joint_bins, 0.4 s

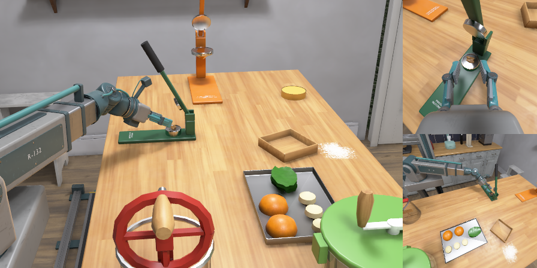R joints -69 85 62 51 -45 -41 -124, 414 644 71, 69 49 -53, 58 -81 0, 44. Torso joints 669. Camera 439 -736 689, 6 90 -44, 100 -8 -1

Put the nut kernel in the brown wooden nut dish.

134 124 138 138 129 136 127 116 128
